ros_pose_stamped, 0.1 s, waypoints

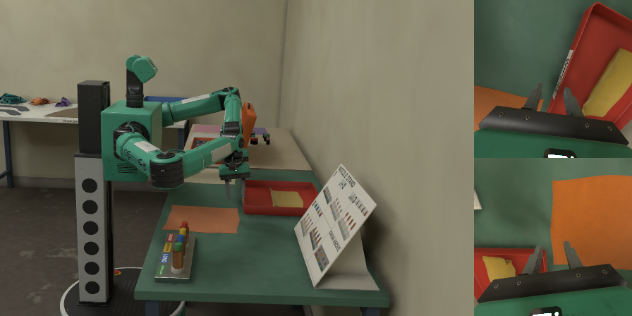R 491 -296 98, 12 -1 -99, -98 -13 -11, 44. L 495 -84 101, 12 -1 -99, 98 14 12, 43. Base. Camera 433 -2031 713, 3 97 -26, 100 -2 5
right_pose: {position: {x: 0.4908, y: -0.2964, z: 0.0982}, orientation: {x: -0.751, y: 0.657, z: -0.046, w: 0.036}}
right_gripper: {position: 0.0437}
left_pose: {position: {x: 0.4952, y: -0.0837, z: 0.1012}, orientation: {x: 0.656, y: 0.752, z: 0.037, w: 0.047}}
left_gripper: {position: 0.0434}
base: {forward: 0.0000, left: 0.0000, turn_left: 0.000}

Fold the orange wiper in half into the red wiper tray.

right_pose: {position: {x: 0.4821, y: -0.3084, z: 0.0980}, orientation: {x: -0.754, y: 0.653, z: -0.059, w: 0.046}}
right_gripper: {position: 0.0467}
left_pose: {position: {x: 0.4863, y: -0.0954, z: 0.1011}, orientation: {x: 0.652, y: 0.755, z: 0.048, w: 0.056}}
left_gripper: {position: 0.0464}
base: {forward: 0.0000, left: 0.0008, turn_left: 0.000}
